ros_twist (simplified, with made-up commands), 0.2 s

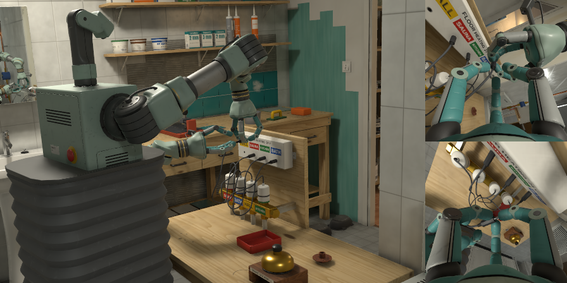R 566 -90 306, 9 -5 -100, 0 -100 5, 12, tips 0 -15 132, 11 6 131, -12 6 132. L 514 -57 315, 87 -50 7, 1 16 99, 26, tips 0 21 147, 18 -11 147, -18 -11 147. Base. Camera -637 -1254 662, 65 73 -20, 74 -67 -6

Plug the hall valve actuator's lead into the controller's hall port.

right_twist: {linear: {x: 0.000, y: 0.000, z: 0.000}, angular: {x: 0.00, y: 0.00, z: 0.00}}
right_gripper: {position: 0.000}
right_thumb: {thumb_x: 0.000, thumb_y: 0.000, thumb_z: 0.000}
right_index: {index_x: 0.000, index_y: 0.000, index_z: 0.000}
right_middle: {middle_x: 0.000, middle_y: 0.000, middle_z: 0.000}
left_twist: {linear: {x: 0.017, y: -0.017, z: -0.010}, angular: {x: 0.00, y: 0.00, z: 0.00}}
left_gripper: {position: 0.026}
left_thumb: {thumb_x: 0.000, thumb_y: 0.000, thumb_z: 0.000}
left_index: {index_x: 0.000, index_y: 0.000, index_z: 0.000}
left_middle: {middle_x: 0.000, middle_y: 0.000, middle_z: 0.000}
cmd_vel: {linear: {x: 0.000, y: 0.000}, angular: {z: 0.00}}
